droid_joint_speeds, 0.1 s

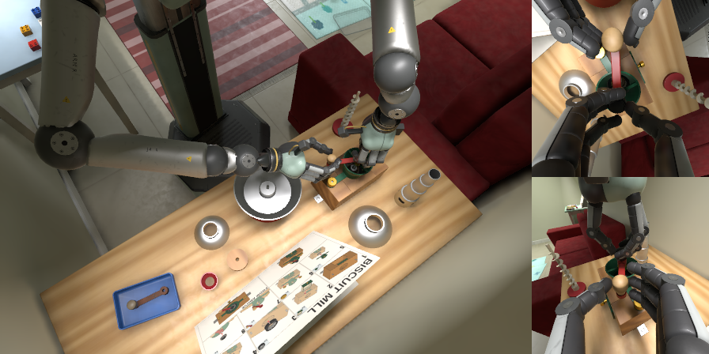R joints 56 49 -93 101 5 1 151, 600 -34 191, 52 79 -31, 84 -55 0, 22, tips 0 -21 145, 23 19 146, 0 19 147, -23 19 146. L joints 98 -1 -123 54 -67 26 105, 650 44 196, 0 0 -100, -73 68 0, 21, tips 0 15 143, 23 -2 140, 0 -24 147, -23 -3 140. Torso joints 801. Base. Camera 741 -427 977, -26 28 -92, 70 72 2

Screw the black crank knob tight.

[0.00, 0.01, 0.00, 0.01, 0.00, 0.00, 0.00, 0.83, 0.000, 0.000, 0.000, 0.000, 0.000, 0.000, 0.000, 0.000, 0.000, 0.000, 0.000, 0.000, 0.18, -0.06, -0.41, 0.18, 0.42, 0.30, -1.83, 0.95, 0.000, 0.014, 0.015, 0.000, 0.000, 0.000, 0.000, 0.000, 0.000, 0.000, 0.000, 0.000, 0.000, 0.000, 0.000, 0.00]
